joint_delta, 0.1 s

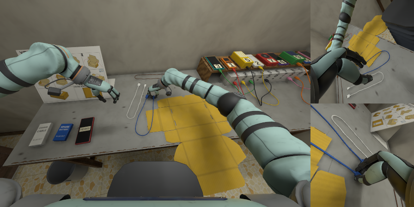R joints 69 25 -62 62 106 -63 -22, 557 12 13, 0 0 -100, 20 98 0, 8, tips 12 28 105, 21 47 106, 6 49 105. L joints 59 79 -42 121 136 -78 -15, 388 191 196, 0 0 -100, -3 100 0, 30, tips 13 -18 105, 20 -60 105, 5 -61 106. Torso joints 268. Base. Head 0 48. Camera 123 1 535, 59 0 -81, 0 -100 0

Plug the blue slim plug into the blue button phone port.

R504505501509502495509492t503517494i497490496m499493497 L515470486476490490504500t500500500i501500501m499500499 B500500500
